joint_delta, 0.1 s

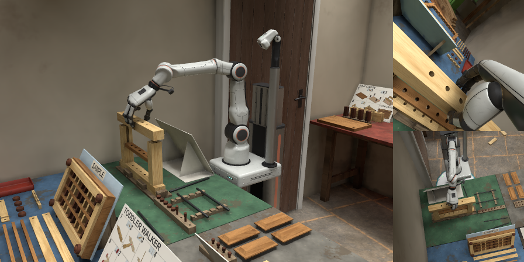R joints 10 -3 97 -23 55 -26, 620 -120 1095, 1 -26 -96, 100 0 1, 49, tips 21 31 176, 34 102 178, 8 102 178, -15 61 80, -31 59 72. Torso joints 392. Base. Camera 1351 1583 1595, -52 -81 -29, -84 54 0

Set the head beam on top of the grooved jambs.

R500499506501493503485t502541487i498479495m499478493r500500499l501499500 B500500500
